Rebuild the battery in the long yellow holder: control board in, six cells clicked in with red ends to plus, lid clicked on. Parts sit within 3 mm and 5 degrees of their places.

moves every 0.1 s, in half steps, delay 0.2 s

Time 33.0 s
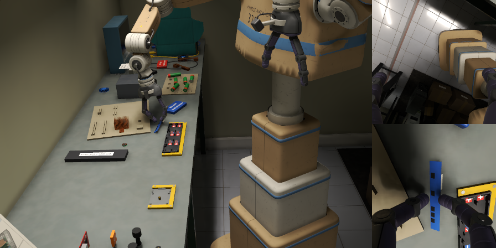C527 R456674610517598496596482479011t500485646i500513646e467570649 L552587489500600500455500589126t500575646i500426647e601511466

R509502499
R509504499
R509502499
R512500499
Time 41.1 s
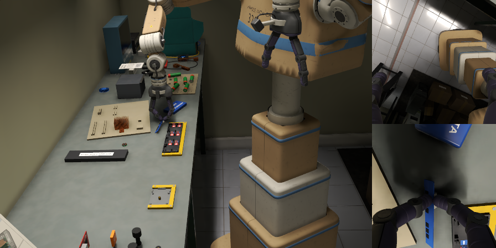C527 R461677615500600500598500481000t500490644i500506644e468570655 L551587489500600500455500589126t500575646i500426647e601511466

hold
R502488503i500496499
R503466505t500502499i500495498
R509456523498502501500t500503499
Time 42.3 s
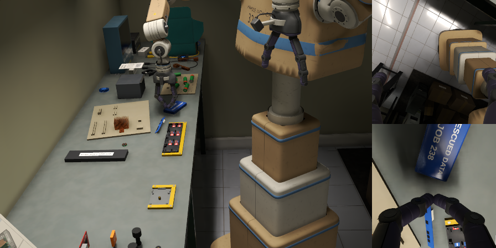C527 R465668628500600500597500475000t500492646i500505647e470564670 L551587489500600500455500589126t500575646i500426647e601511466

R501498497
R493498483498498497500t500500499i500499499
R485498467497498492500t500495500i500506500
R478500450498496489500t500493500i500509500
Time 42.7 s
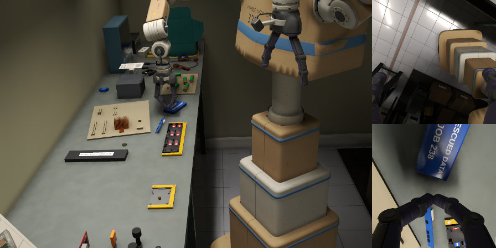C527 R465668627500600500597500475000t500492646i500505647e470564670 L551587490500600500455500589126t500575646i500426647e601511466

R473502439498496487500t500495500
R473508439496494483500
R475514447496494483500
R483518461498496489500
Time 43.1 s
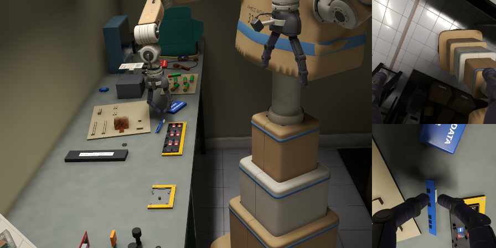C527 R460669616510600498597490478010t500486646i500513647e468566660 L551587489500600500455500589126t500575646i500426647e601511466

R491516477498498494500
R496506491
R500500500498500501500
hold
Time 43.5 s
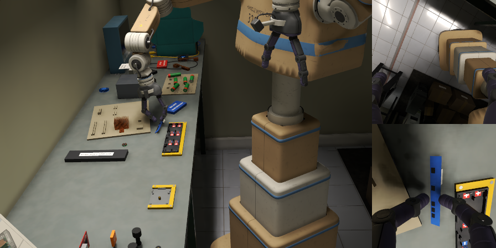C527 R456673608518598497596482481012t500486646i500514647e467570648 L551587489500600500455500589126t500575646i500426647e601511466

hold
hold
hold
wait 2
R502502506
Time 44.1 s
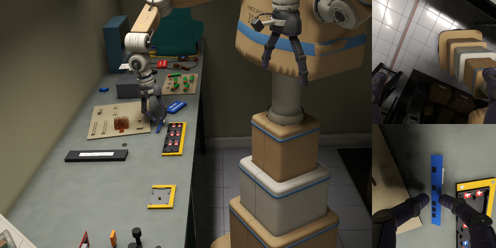C527 R456673608517598496597483481012t500486646i500514647e467570648 L551587489500600500455500589126t500575646i500426647e601511466

R501508509500498500500
R502508506
R502504503
R504502502
R506502501
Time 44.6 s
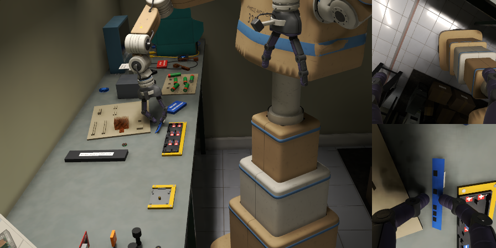C527 R456675609517598497597482482012t500486646i500514647e467571648 L551587489500600500455500589126t500575646i500426647e601511466

R507500500
R507502500
R507502500
hold
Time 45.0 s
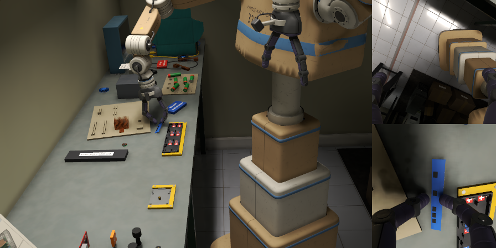C527 R457675609517598497597483482012t500486646i500515647e467571648 L551587489500600500455500589126t500575646i500426647e601511466

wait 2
R501496502
R501494502
R504490502501500504500
R505486504501500509500
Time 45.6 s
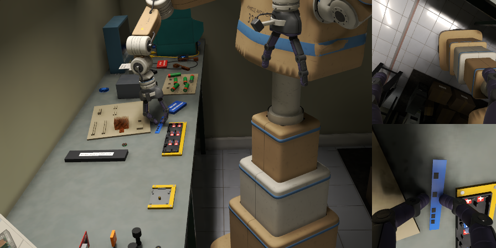C527 R457676609517598497597483482012t500486646i500515647e467572648 L551587489500600500455500589126t500575646i500426647e601511466

R510484515503500515500
R517484525504500519500
R519488531504500519500
R517492532503500515500
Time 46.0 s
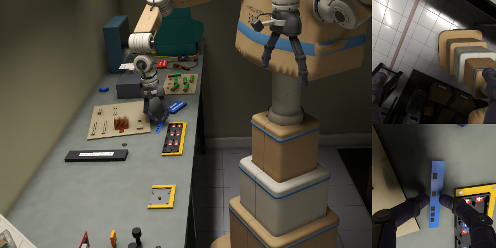C527 R458674610511599498598489482012t500486646i500515647e467570651 L551587489500600500455500589126t500575646i500426647e601511466

R510494522
hold
hold
hold
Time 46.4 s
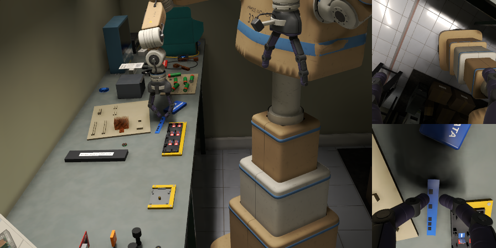C527 R461672616500600500598500482012t500486646i500515647e468568658 L552587489500600500455500589126t500575646i500426647e601511466

R503498508t500494500i500505500
R503498515t500493500i500506500
R503500515i500506500
R504502512
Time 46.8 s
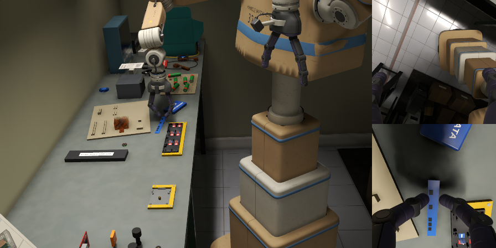C527 R461672617500600500598500482014t500484646i500515647e468568658 L551587489500600500455500589126t500575646i500426647e601511466

R503506508
R503510505
R502512503
R501512502
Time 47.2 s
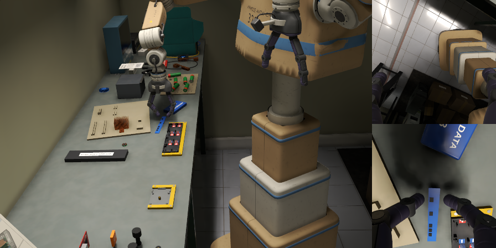C527 R461673619500600500598500482026t500479646i500521647e468569660 L551587489500600500455500589126t500575646i500426647e601511466

R502510499e499502491
hold
R503500501
hold
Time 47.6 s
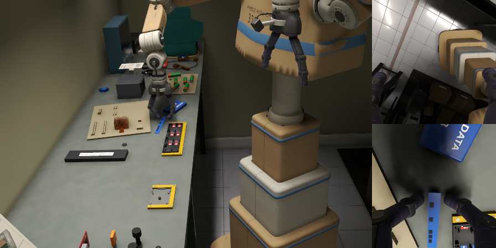C527 R461677619501600500598499482026t500479646i500521647e468570659 L551587489500600500455500589126t500575646i500426647e601511466

R501498502
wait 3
Rt500505500i500494500
R503494501
Rt500505500i500494500
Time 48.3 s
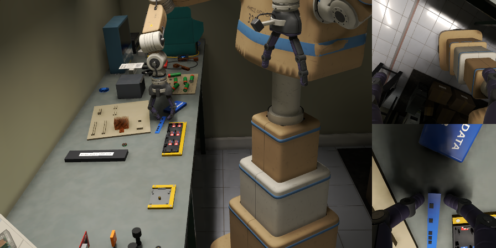C527 R461677619500600500598500482026t500479646i500521647e468570659 L551587489500600500455500589126t500575646i500426647e601511466

Rt500505500i500494500
Rt500505500i500494500
Rt500502499i500495498
Rt500503498i500493496
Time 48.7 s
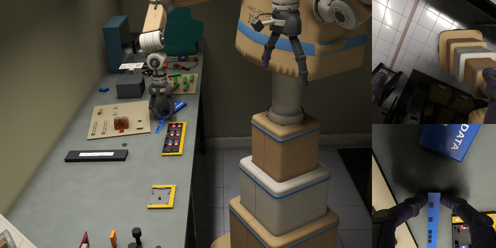C527 R461676619500600500598500482014t500484646i500515647e468570659 L551587489500600500455500589126t500575646i500426647e601511466

hold
Rt500506499i500493498
hold
Rt500502501i500500502
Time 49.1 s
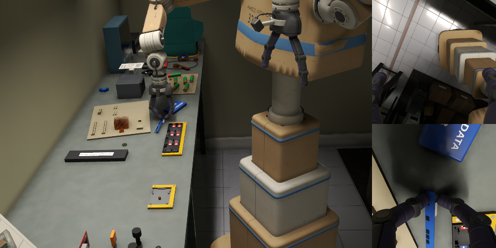C527 R461676619500600500598500482006t500487645i500510645e468570659 L551587489500600500455500589126t500575646i500426647e601511466

Rt500499501i500503502
Rt500502499i500498499
hold
R501494497t500501499i500498499
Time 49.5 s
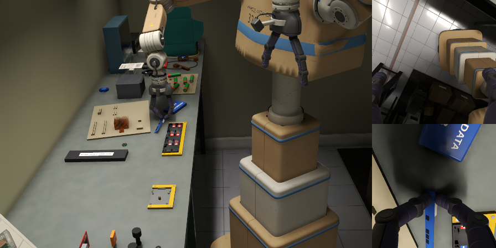C527 R461676619500600500598500482003t500489646i500509646e468570659 L551587489500600500455500589126t500575646i500426647e601511466

R498488494499500496500t500498500i500502500
R490484485498502489500t500495501i500506501
R482486474496502483500
R477490467496502481500
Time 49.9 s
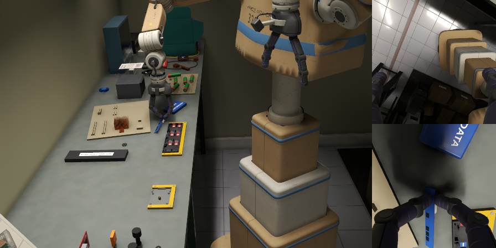C527 R461675618503600499598497481002t500489645i500508645e468569659 L551587489500600500455500589126t500575646i500426647e601511466

R477496463496502481500i500502501
R486500473498502487500
R495502489
R501502502
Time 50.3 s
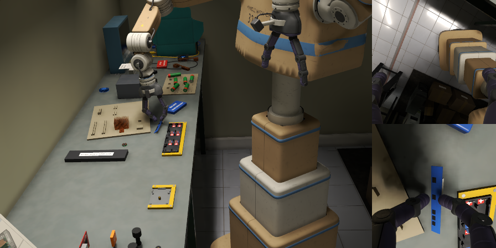C527 R456674611516599497597483480011t500486646i500514646e467570651 L551587489500600500455500589126t500575646i500426647e601511466

R502502503498500501500
R504502502
R504502499
R507502500
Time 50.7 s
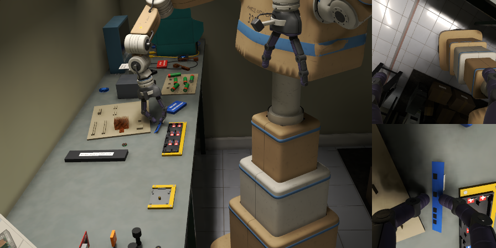C527 R456675610517598496596482480012t500486646i500514647e467571648 L552587489500600500455500589126t500575646i500426647e601511466

R507502500
R506502501
R506500501
hold
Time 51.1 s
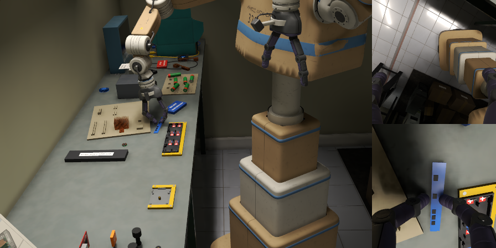C527 R457676610517598496596482480012t500486646i500514647e467572648 L551587489500600500455500589126t500575646i500426647e601511466

hold
hold
R501496502
R501492502
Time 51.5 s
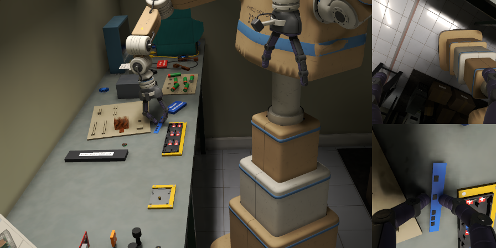C527 R457676610517598496596482480011t500486646i500514647e467572648 L551587489500600500455500589126t500575646i500426647e601511466

R503488501
R508486512
R513486525
R516486537
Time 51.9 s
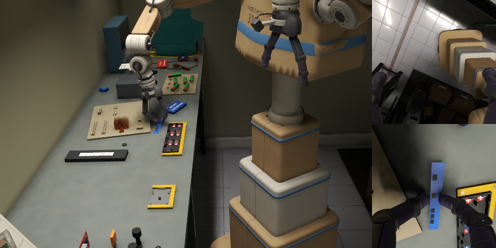C527 R457675610517598496596482480011t500486646i500514647e467571649 L551587489500600500455500589126t500575646i500426647e601511466

R517490542
R514494531
R509496516
hold
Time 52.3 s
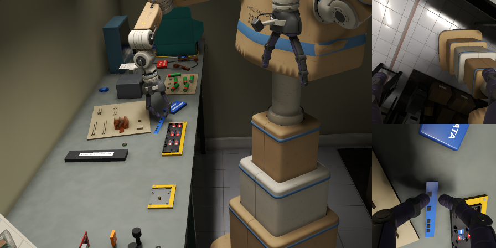C527 R460673618517598496596483480011t500486646i500514647e468569657 L551587489500600500455500589126t500575646i500426647e601511466

hold
R502496506t500498500i500502500
R501496512t500495500i500505500
R500498510
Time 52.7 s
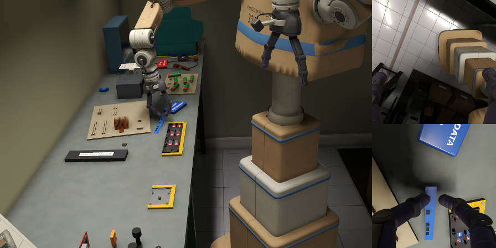C527 R460673618517598496596482480012t500486646i500514647e468569659 L551587489500600500455500589126t500575646i500426647e601511466

R499502503
R500506500
R501510502
R503510501
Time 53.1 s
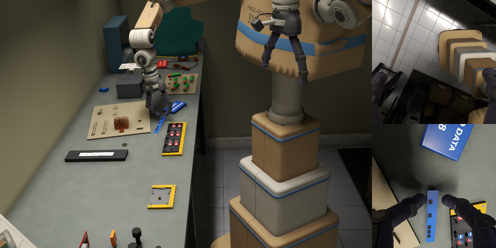C527 R460673620517598496596482480021t500481646i500519647e468569660 L551587489500600500455500589126t500575646i500426647e601511466

R503510501
R503508501500500500500
R503504501
R503502501
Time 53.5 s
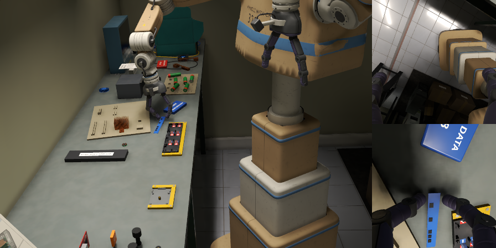C527 R460676620517598496596482480021t500481646i500519647e468571659 L551587489500600500455500589126t500575646i500426647e601511466

hold
hold
Rt500499501
hold
Rt500498501
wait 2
R506500501499500503500
R507498503500500507500
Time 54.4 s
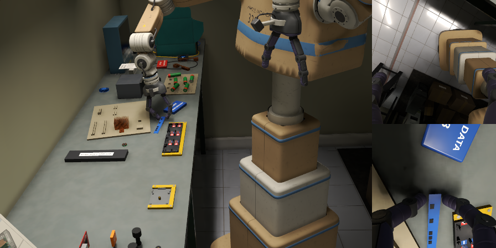C527 R460676620517598496596483480020t500482646i500519647e468571658 L551587489500600500455500589126t500575646i500426647e601511466

R505496504501500509500t500498501
R504496502503500508500
hold
Rt500501500
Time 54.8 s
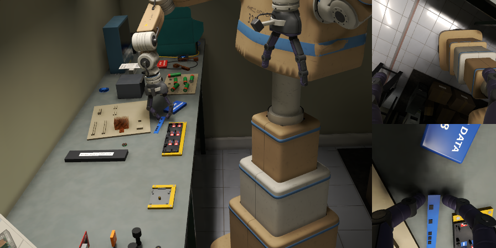C527 R460676620512599497597487480022t500480647i500519647e468571660 L551587489500600500455500589126t500575646i500426647e601511466

hold
hold
R506498501498500497500t500507500i500494500
R507498500
R510498500504500512500t500507500i500494500
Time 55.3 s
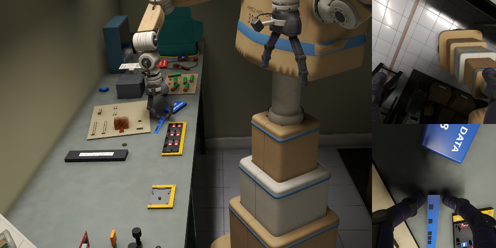C527 R460676620512599498597488480021t500481647i500519647e468571660 L551587489500600500455500589126t500575646i500426647e601511466

R513496498508500529500t500503499i500497499
R515496497509500538500t500504498i500493497
R513498498507500539500t500506497i500492497e496500481
R513500498507500534500e497508471
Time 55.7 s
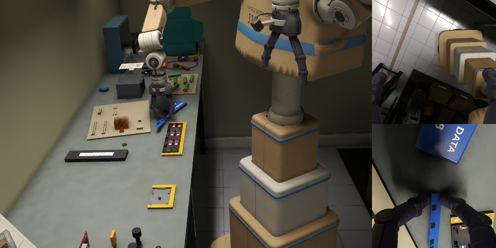C527 R462676620499600500598501479009t500488646i500513647e468571660 L551587489500600500455500589126t500575646i500426647e601511466

R512498496505500528500t500503499
R507498500502500506500t500501500
R501498502498500487500
R497498502495500479500
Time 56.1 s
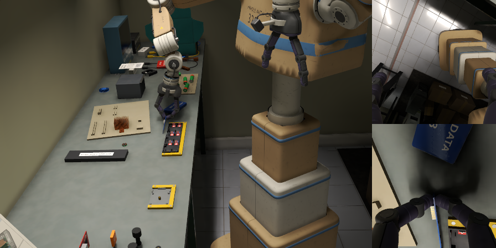C527 R464676619478597504595523480000t500492645i500508645e468572656 L551587489500600500455500589126t500575646i500426647e601511466

R497498502494500477500t500502500
R498498501495500479500
R501498502497500485500
R501498502497500492500
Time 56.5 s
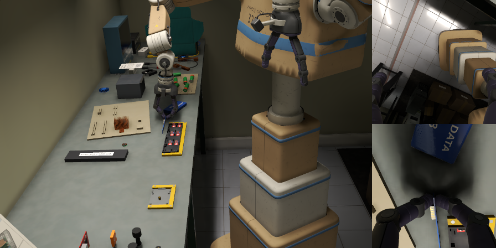C527 R463676619492600502598508479000t500492645i500508645e468571659 L551587489500600500455500589126t500575646i500426647e601511466

hold
Rt500502499
hold
R503498501500498500500t500503499i500496499
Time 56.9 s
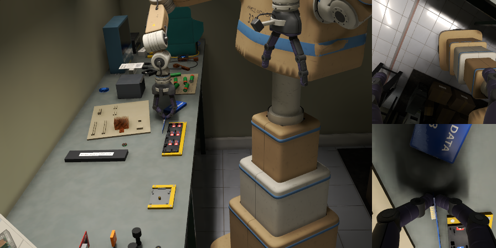C527 R463676619498600500598502479000t500492645i500508645e468571660 L551587489500600500455500589126t500575646i500426647e601511466

R503498501501492497500t500507497i500490496
R501496502499484496500t500510495i500484493
R499496503500482493500t500510495
R498496504499484491500t500510495
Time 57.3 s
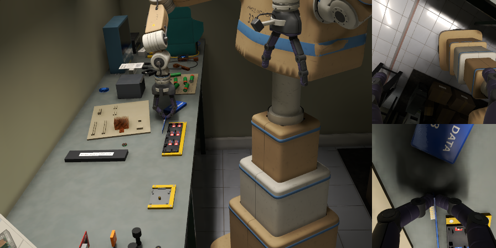C527 R464676619499600500599501484000t500493645i500507645e468570660 L551587489500600500455500589126t500575646i500426647e601511466

R496496508498488494500
R495498513499490496500
R494498519499490498500
R491496523500492500500
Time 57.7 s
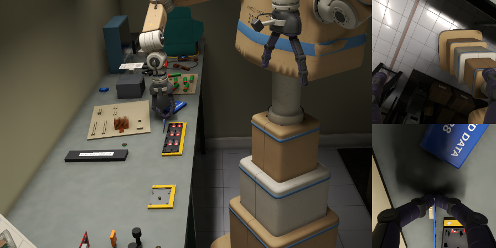C527 R463676621504600500600496494000t500493645i500506645e468570660 L551587489500600500455500589126t500575646i500426647e601511466

R493496525500492500500
R495498525500492500500
R498500521
R499500516501498502500
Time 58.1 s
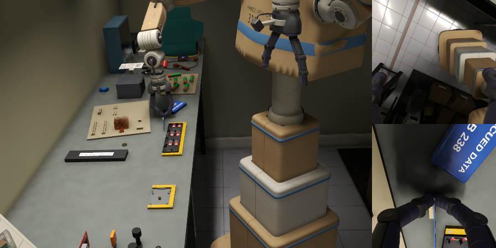C527 R461676625505600500600495501000t500493645i500506645e469569663 L551587489500600500455500589126t500575646i500426647e601511466

hold
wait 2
Rt500505498i500492497
R501496502t500499500i500499500
Rt500498500i500502500
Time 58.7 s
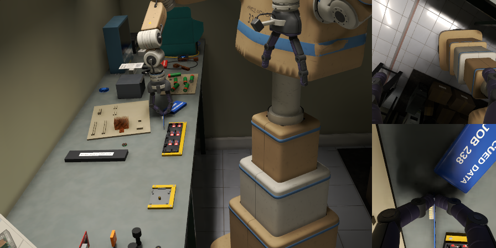C527 R460676628504600500600496503000t500494645i500506645e469569665 L551587489500600500455500589126t500575646i500426647e601511466

Rt500496500i500504500
Rt500489500i500511500
Rt500487501i500513501
hold
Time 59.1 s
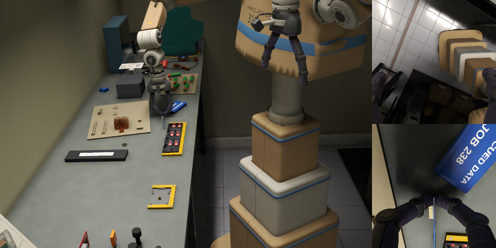C527 R460676628504600500600496503001t500491645i500509645e469569665 L551587489500600500455500589126t500575646i500426647e601511466

hold
hold
hold
hold
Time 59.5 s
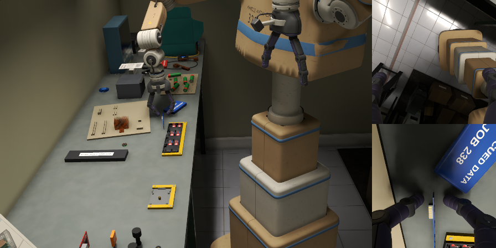C527 R460676628504600500600496503026t500478646i500521646e469569665 L551587489500600500455500589126t500575646i500426647e601511466

R503496501
R503494501
R501490502
R502484499
R503474493
R504470478498498501500
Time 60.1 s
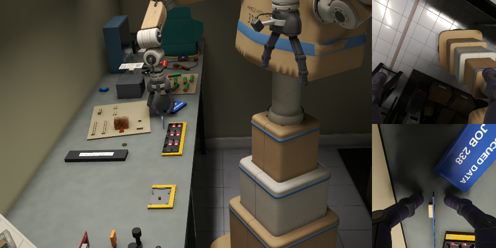C527 R460675628504600500600496502027t500478646i500521646e469568666 L551587489500600500455500589126t500575646i500426647e601511466

R505474455499496503500e489484464
R506478445501494504500
R506484449502494506500
R506490467499494506500
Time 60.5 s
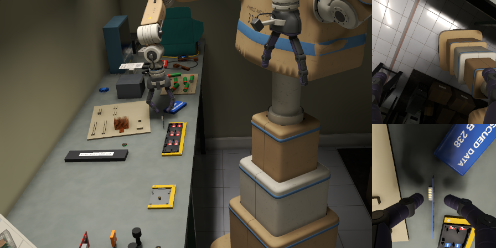C527 R461670621503600500600497504027t500478646i500521646e468565663 L551587490500600500455500589126t500575646i500426647e601511466

hold
hold
R501498502
hold
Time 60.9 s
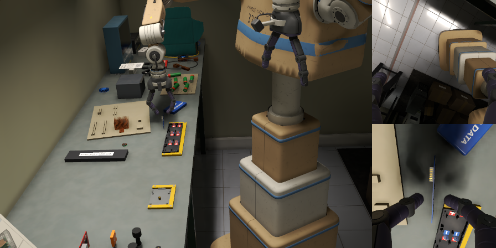C527 R461669615500600500600500508027t500478646i500521646e467564657 L551587489500600500455500589126t500575646i500426647e601511466

R501504497t500505500i500496501
R501516494
R501526494500502500500t500505500i500496500
R501532497t500505500i500494500
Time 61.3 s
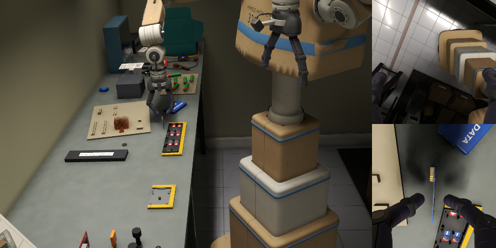C527 R461670615500600500600500508023t500480646i500520647e467565657 L551587489500600500455500589126t500575646i500426647e601511466

R502526499t500505500i500494500
R503514501t500505500i500495500
Rt500505500i500494500
Rt500505500i500494500
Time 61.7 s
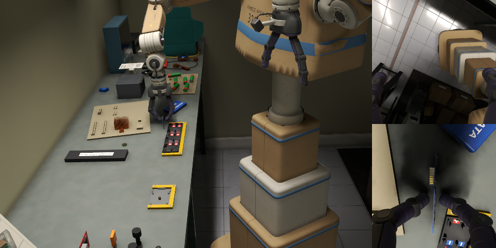C527 R461676614500600500600500507010t500487646i500514647e467569654 L551587489500600500455500589126t500575646i500426647e601511466

Rt500505500i500494500
Rt500505500i500494500
Rt500504498i500493497
Rt500509495i500485492
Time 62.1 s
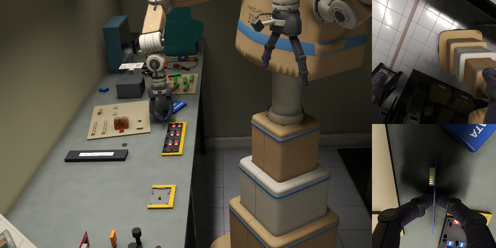C527 R461676614500600500600500507000t500492646i500508647e467569654 L551587489500600500455500589126t500575646i500426647e601511466

Rt500514492i500478487
hold
R503486501t500514493i500479488
R503464501
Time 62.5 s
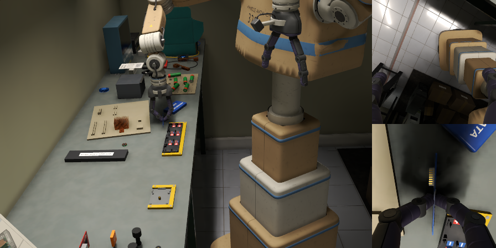C527 R461676614500600500600500507000t500494645i500506646e467569654 L551587489500600500455500589126t500575646i500426647e601511466

R504446485
R508438456500504500500
R514448422502508499500
R518470395502512499500
